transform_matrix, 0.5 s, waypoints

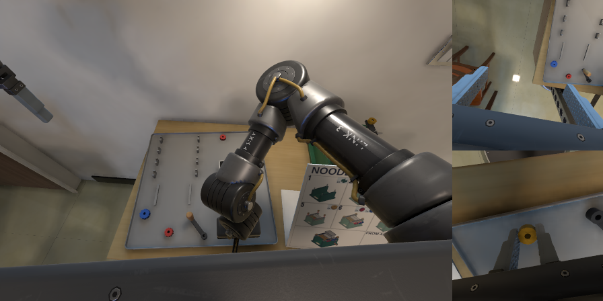R 233 -42 41, 0 0 -100, 2 100 0, 24. L 420 401 396, 0 0 -100, -17 -98 0, 110. Base. Head -3 56. Camera 121 -3 670, 56 -3 -83, -5 -100 0
right matrix: -1.000 0.017 0.003 0.233 0.017 1.000 -0.003 -0.042 -0.003 -0.003 -1.000 0.041; gripper: 0.024
left matrix: 0.985 -0.173 0.000 0.420 -0.173 -0.985 -0.002 0.401 0.000 0.002 -1.000 0.396; gripper: 0.110
base: 0.000 0.000 0.000
head: -0.055 0.977

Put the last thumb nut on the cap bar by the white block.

right matrix: -0.863 -0.504 0.000 0.351 -0.504 0.863 -0.005 -0.108 0.003 -0.005 -1.000 0.097; gripper: 0.000
left matrix: 0.985 -0.173 0.000 0.420 -0.173 -0.985 -0.002 0.400 0.000 0.002 -1.000 0.396
